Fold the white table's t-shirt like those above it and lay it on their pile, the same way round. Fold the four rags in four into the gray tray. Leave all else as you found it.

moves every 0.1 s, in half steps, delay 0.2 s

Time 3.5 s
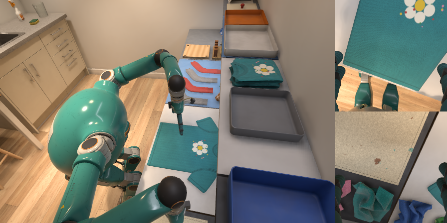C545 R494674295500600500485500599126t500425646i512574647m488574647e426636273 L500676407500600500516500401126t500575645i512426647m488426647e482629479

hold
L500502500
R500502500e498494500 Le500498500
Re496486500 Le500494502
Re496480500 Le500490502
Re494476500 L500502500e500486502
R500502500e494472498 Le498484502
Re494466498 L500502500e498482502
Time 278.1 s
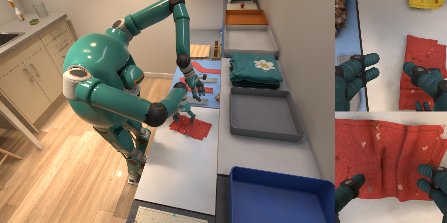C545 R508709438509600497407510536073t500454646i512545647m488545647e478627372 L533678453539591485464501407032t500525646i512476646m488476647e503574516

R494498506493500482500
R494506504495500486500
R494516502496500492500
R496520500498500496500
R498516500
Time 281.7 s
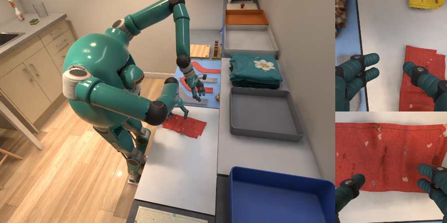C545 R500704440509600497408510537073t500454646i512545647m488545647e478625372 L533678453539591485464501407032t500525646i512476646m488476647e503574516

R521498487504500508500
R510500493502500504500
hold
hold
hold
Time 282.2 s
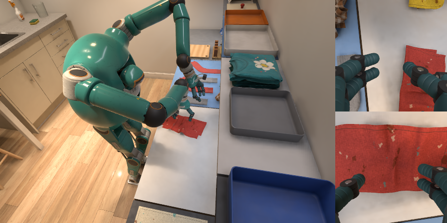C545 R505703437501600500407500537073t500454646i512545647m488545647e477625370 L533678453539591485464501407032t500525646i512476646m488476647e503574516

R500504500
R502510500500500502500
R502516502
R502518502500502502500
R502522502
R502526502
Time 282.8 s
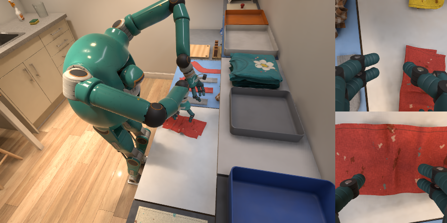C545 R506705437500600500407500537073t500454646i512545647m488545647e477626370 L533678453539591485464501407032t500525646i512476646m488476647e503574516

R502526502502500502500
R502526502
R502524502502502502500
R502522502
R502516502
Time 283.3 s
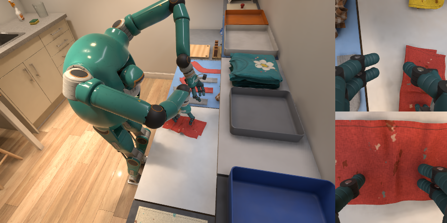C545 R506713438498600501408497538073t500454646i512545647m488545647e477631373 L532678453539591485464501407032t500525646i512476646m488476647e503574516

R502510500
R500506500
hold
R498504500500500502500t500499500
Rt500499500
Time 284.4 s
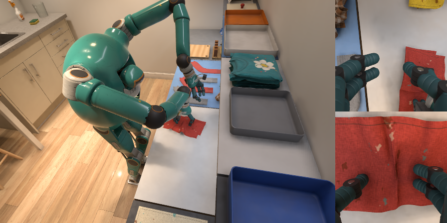C545 R507715438498600501408498539055t500463645i512535647m488535647e476632374 L532678453539591485464501407032t500525646i512476646m488476647e503574516

Rt500502500i500499500m500499500
Rt500512497i500490498m500490498
Rt500524491i500482494m500482494
Rt500531487i500475491m500475491
Rt500523490i500481493m500481493
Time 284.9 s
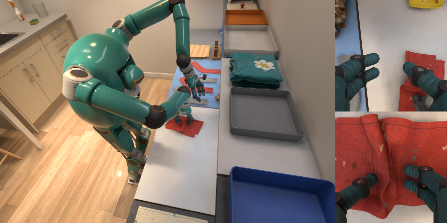C545 R507715438498600501408498539034t500473645i512525646m488525646e476632374 L532678453539591485464501407032t500525646i512476646m488476647e503574516

Rt500508498i500491498m500491498
Rt500503501i500495500m500496500
Rt500499502i500498501m500499501
Rt500497502i500499501m500500501
Rt500496503i500500501m500500502
Rt500496502i500501501m500501501
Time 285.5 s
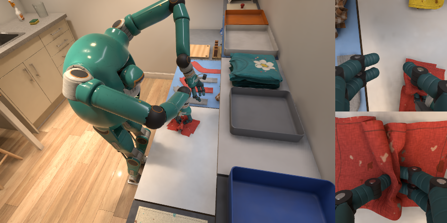C545 R506715438497600501408497539001t500492641i512510644m488510644e476632374 L533678453539591485464501407032t500525646i512476646m488476647e503574516

Rt500497502m500501501
Rm500502501
Rt500497501i500502501
Rt500497501m500502501
Rt500503499i500497499m500497499
Rt500513495i500489496m500490496
Rt500523488i500482492m500482492
Rt500523487i500482491m500482491
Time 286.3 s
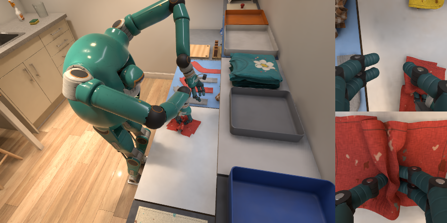C545 R506715438497600501408497539004t500488643i512510645m488510645e476632374 L532678453539591485464501407032t500525646i512476646m488476647e503574516

Ri500482491
Rm500483492
Ri500482491
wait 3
R500494500
R500486498
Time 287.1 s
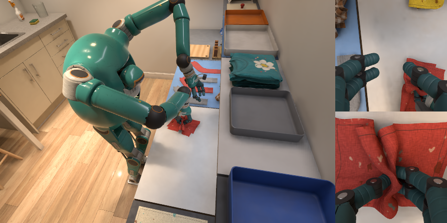C545 R506715438497600501408497539000t500493642i512508644m488506644e476632374 L532678453539591485464501407032t500525646i512476646m488476647e503574516

R500474498500500498500
R500466496
R500460494498500498500
R500458494498500498500
R498458492498500498500
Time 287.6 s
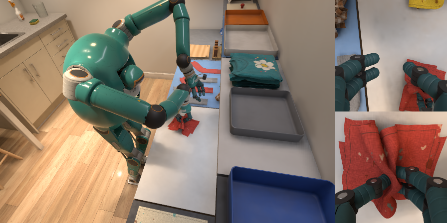C545 R506709437498600501408498539000t500493642i512507644m488506644e477629372 L533678453539591485464501407032t500525646i512476646m488476647e503574516

R499458490498500496500i500482491
R501460488498500494500
R501460486498498492500
R501460484498498492500
R501462484498498492500e497468480
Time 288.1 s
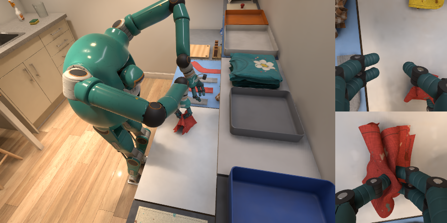C545 R506698435503600499408503538000t500493642i512507644m488506644e477622368 L533678453539591485464501407032t500525646i512476646m488476647e503574516

R501464480499498490500e495468478
R501464478499498490500
R501464474499498490500
R504464472497498490500
R504464470496498492500
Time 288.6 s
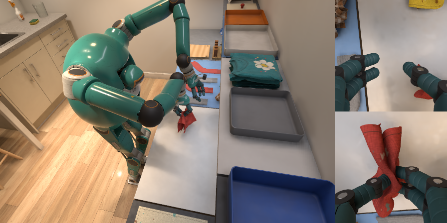C545 R507688429512599498408512537000t500493642i512507644m488506644e476615362 L532678453539591485464501407032t500525646i512476646m488476647e503574516

R504466470498498492500
R506466468499498490500
R506468466499498490500
R504472468498498492500
R504476470498498494500
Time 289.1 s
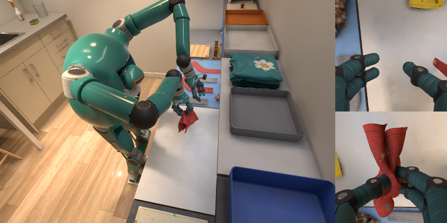C545 R508678421521598497408521534000t500493642i512507644m488506644e472608354 L532678453539591485464501407032t500525646i512476646m488476647e503574516

R503482476498498494500
R503488484
hold
R500498498
hold
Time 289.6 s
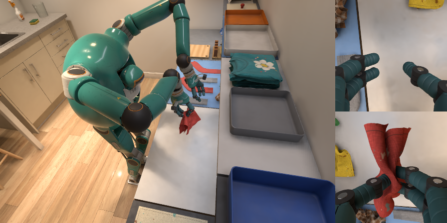C545 R509673415526596496409526533000t500493642i512507644m488506644e468604348 L532678453539591485464501407032t500525646i512476646m488476647e503574516

hold
hold
R500500500500500498500
hold
hold
hold
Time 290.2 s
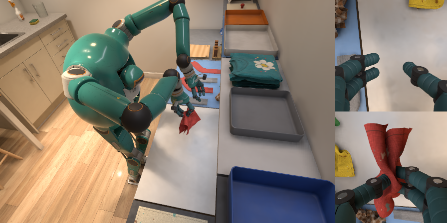C545 R509673415526596496409526533000t500493642i512507644m488506644e468604347 L533678453539591485464501407032t500525646i512476646m488476647e503574516

R500492496498500498500
R503482490498500496500
R505470484498498494500
R503462480496498492500
R503452476495498488500e483464483
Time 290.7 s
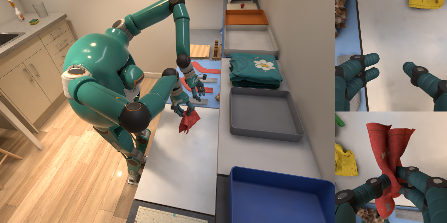C545 R510670413529596495410529532000t500493642i512507644m488506644e467603347 L533678453539591485464501407032t500525646i512476646m488476647e503574516

R506448472495498488500
R508444470495498488500
R508444472495498488500
R508444472495498486500
R507444474495498486500
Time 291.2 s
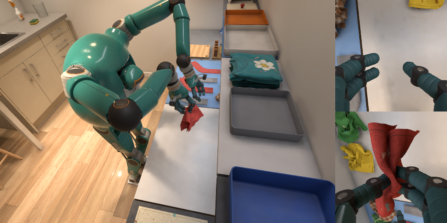C545 R512657406539592492413540529000t500493642i512507644m488506644e462595342 L532678453539591485464501407032t500525646i512476646m488476647e503574516

R507444474495498488500
R507444474495498488500
R507444474495498486500e473468486
R507444476495496486500
R507444478495496488500
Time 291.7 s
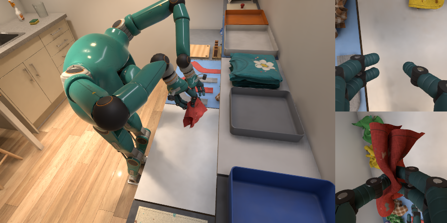C545 R514641399551585489418552525000t500493642i512507644m488506644e455587337 L533678453539591485464501407032t500525646i512476646m488476647e503574516

R509440478495498488500
R509440478495500488500
R507438478497498488500
R507436478497498488500
R507436480495498486500
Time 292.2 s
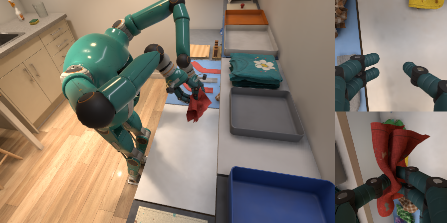C545 R517624392562577487425563520000t500493642i512507644m488506644e447579333 L533678453539591485464501407032t500525646i512476646m488476647e503574516

R509438480495498486500e474476495
R509438480495498488500
R509440480497498488500
R511444481497498488500
R513448481495498488500
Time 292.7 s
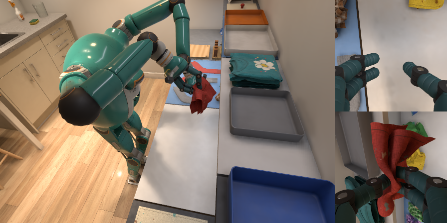C545 R519608387570570485432572516000t500493642i512507644m488506644e441575331 L533678453539591485464501407032t500525646i512476646m488476647e503574516

R515452479495498488500
R521456477497500488500
R525460477499500490500
R534460474498500494500
R542460472498500494500
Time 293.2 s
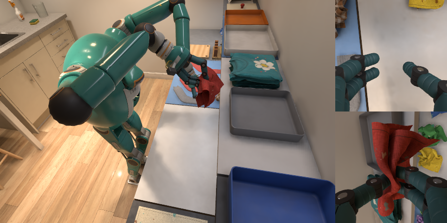C545 R524594382578561484440579513000t500493642i512507644m488506644e437573330 L532678453539591485464501407032t500525646i512476646m488476647e503574516

R548464473498500494500e508494506
R552468471498500494500
R556472473498500494500
R558480475498500494500
R559488479
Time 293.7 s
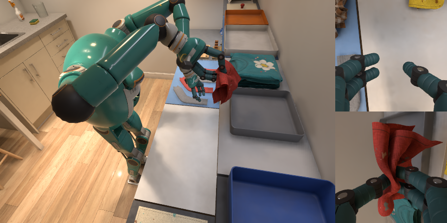C545 R536584374581557483445582512000t500493642i512507644m488506644e439572331 L532678453539591485464501407032t500525646i512476646m488476647e503574516

R557496481500500496500
R557500485
R557500485i500482491
R559502487498500498500
R561506487t500521487e531504524
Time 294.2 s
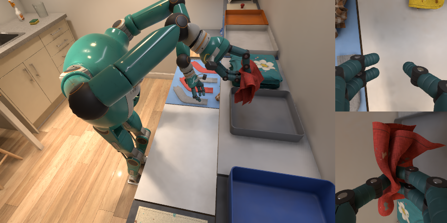C545 R554582369582554483447584511000t500493642i512507644m488506644e448574336 L532678453539591485464501407032t500525646i512476646m488476647e503574516

R561510485e531504524
R559510485500500498500
R557518487500500498500
R551512489
R539512492
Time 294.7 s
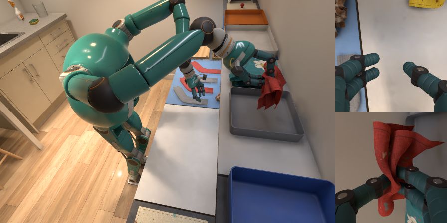C545 R570585365583553483448585511000t500493642i512507644m488506644e457576343 L532678453539591485464501407032t500525646i512476646m488476647e504574516

R524510495
R512506497
hold
hold
hold
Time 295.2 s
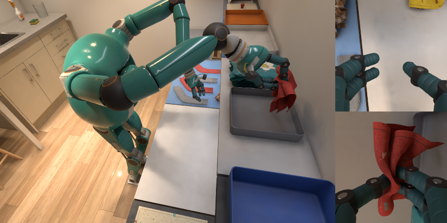C545 R576587364583553483448585511000t500493642i512507644m488506644e461578346 L533678453539591485464501407032t500525646i512476646m488476647e503574516

hold
hold
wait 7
R502504500
R504508500
R508516498
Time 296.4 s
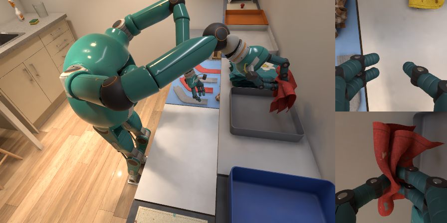C545 R576587364583553483448585511000t500493642i512507644m488506644e461578346 L532678453539591485464501407032t500525646i512476646m488476647e503574516

R508522498
R506528498
R504526500
R502524498
R500524500
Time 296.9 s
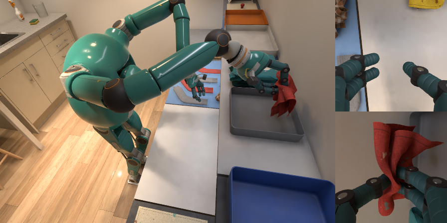C545 R578592363583553483448585511000t500493642i512507644m488506644e462580346 L533678453539591485464501407032t500525646i512476646m488476647e503574516

R498524500
R494520502500500502500
R486520503
R480520505502500502500
R476518505502500504500
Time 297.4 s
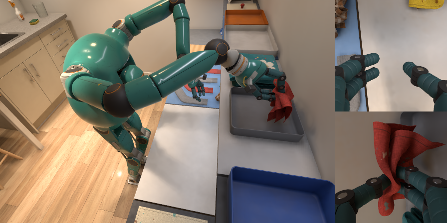C545 R577599363583553483448585511000t500493642i512507644m488506644e461583344 L533678453539591485464501407032t500525646i512476646m488476647e503574516

R474516504
R474516506500500504500
R476516505500500504500
R478516505502500504500
R478516505502500506500
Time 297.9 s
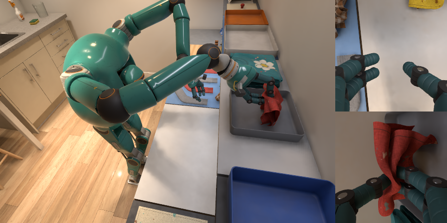C545 R571603365581556483446583511000t500493642i512507644m488506644e458584340 L532678453539591485464501407032t500525646i512476646m488476647e503574516

R478516505502500506500
R478514507502500506500
R476516505502500508500
R476514505502500508500e488492493
R480512505502500506500
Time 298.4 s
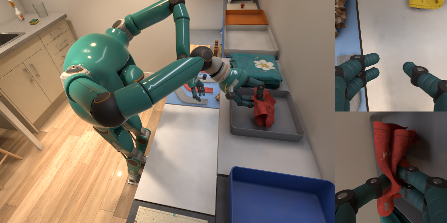C545 R565608366579560484442580512000t500493642i512507644m488506644e455584337 L532678453539591485464501407032t500525646i512476646m488476647e503574516

R482510505502500504500
R486510503
R490506501500500502500
R496502500500500502500
hold
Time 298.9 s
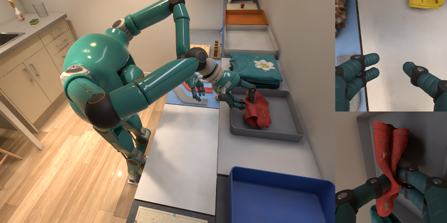C545 R559611367576564484438577513000t500493642i512507644m488506644e452584336 L532678453539591485464501407032t500525646i512476646m488476647e503574516

hold
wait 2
R500502500500500502500
R500502500502500506500
R502504500503500512500
R502506500503500514500
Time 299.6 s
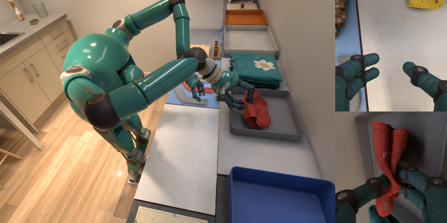C545 R559612367574565484436576513000t500493642i512507644m488506644e453583336 L532678453539591485464501407032t500525646i512476646m488476647e503574516

R502508500503500516500
R502508500505500520500
R504508500505500520500
R504508500503500520500
R504508498503500518500
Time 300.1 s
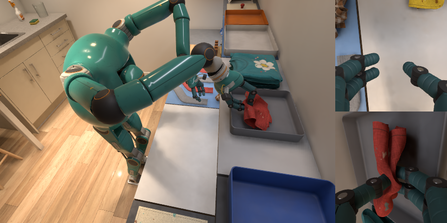C545 R559613367565575487427566516000t500493642i512507644m488506644e456583339 L532678453539591485464501407032t500525646i512476646m488476647e503574516

R502506498503500516500m500483491
R502506500503500512500
R500504500502500508500
hold
hold
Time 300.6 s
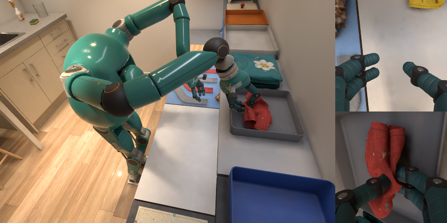C545 R560615367552585489417553517000t500493642i512507644m488506644e461582345 L533678453539591485464501407032t500525646i512476646m488476647e503574516

R500498498t500521488m500484492
R502498498500500502500t500511494i500492496m500493496
R502496500t500490501i500511501m500512501
Rt500475503i500524502m500525502
Rt500472504i500526502m500527503
